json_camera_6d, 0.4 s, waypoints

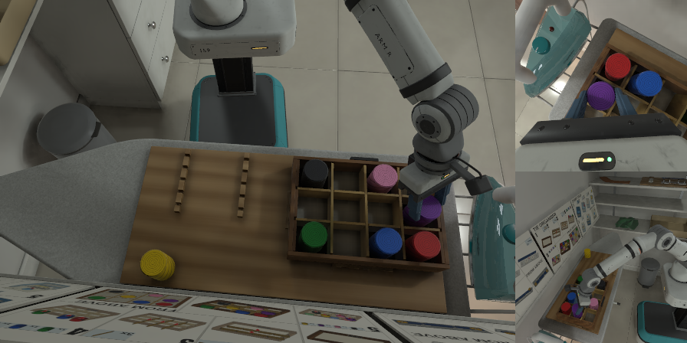R 326 66 683, 22 68 70, -87 46 -17, 51. Base. Camera 1649, -3 -39 -92
{"arm": {"position": [0.326, 0.066, 0.683], "rotation": [0.438, 0.569, -0.695, -0.871, 0.461, -0.172], "gripper": 0.051}, "base": [0.000, 0.000, 0.000]}

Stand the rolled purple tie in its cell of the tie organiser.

{"arm": {"position": [0.327, 0.074, 0.704], "rotation": [0.438, 0.568, -0.696, -0.871, 0.461, -0.172], "gripper": 0.045}, "base": [0.000, 0.000, 0.000]}
